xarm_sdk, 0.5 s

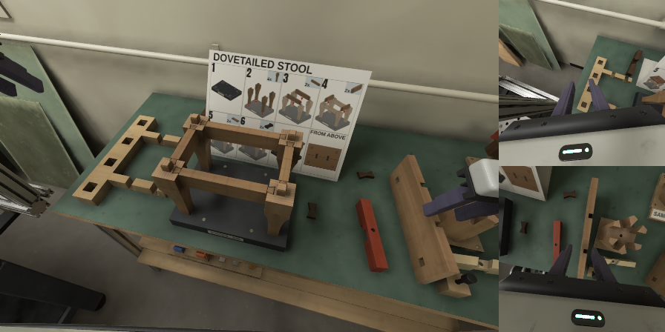R 361 -376 149, 21 -2 -98, -13 -99 -1, 48. L 512 444 311, 55 17 -82, 29 -96 0, 35. Base. Head 2 52. Camera 145 2 553, 62 2 -79, 3 -100 0
right.set_servo_cartesian([360.8, -376.1, 149.4, -179.7, -12.1, -7.3])
right.set_gripper_position(319)
left.set_servo_cartesian([512.2, 443.5, 310.7, 179.9, -34.9, 17.1])
left.set_gripper_position(233)
base.move(0.0, 0.0, 0.0)
head.move(1.9, 51.9)

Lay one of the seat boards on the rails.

right.set_servo_cartesian([359.2, -386.1, 138.4, -180.2, -11.9, -6.8])
left.set_servo_cartesian([512.3, 443.7, 310.6, 179.9, -34.9, 17.1])
